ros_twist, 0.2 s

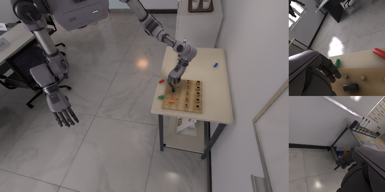R 380 -280 242, 0 0 -100, 100 0 0, 96, tips 15 -12 123, 26 105 124, 5 106 125, -16 106 122, -40 102 103. L 396 359 76, 16 1 -99, 5 100 2, 38, tips 15 -22 124, 23 -75 126, 5 -75 125, -11 -40 66, -27 -38 59. Base. Camera 956 -136 849, -58 26 -77, 52 85 -10

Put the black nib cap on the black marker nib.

right_twist: {linear: {x: 0.000, y: 0.000, z: 0.000}, angular: {x: 0.00, y: 0.00, z: 0.00}}
right_gripper: {position: 0.096}
right_thumb: {thumb_x: 0.000, thumb_y: 0.000, thumb_z: 0.000}
right_index: {index_x: 0.000, index_y: 0.000, index_z: 0.000}
right_middle: {middle_x: 0.000, middle_y: 0.000, middle_z: 0.000}
right_ring: {ring_x: 0.000, ring_y: 0.000, ring_z: 0.000}
right_little: {little_x: 0.000, little_y: 0.000, little_z: 0.000}
left_twist: {linear: {x: 0.002, y: 0.006, z: 0.014}, angular: {x: -0.02, y: 0.12, z: -1.30}}
left_gripper: {position: 0.033}
left_thumb: {thumb_x: 0.000, thumb_y: 0.003, thumb_z: 0.000}
left_index: {index_x: 0.002, index_y: 0.005, index_z: 0.000}
left_middle: {middle_x: 0.000, middle_y: 0.003, middle_z: 0.000}
left_ring: {ring_x: 0.000, ring_y: 0.000, ring_z: 0.000}
left_little: {little_x: 0.000, little_y: 0.000, little_z: 0.000}
cmd_vel: {linear: {x: 0.000, y: 0.000}, angular: {z: 0.00}}
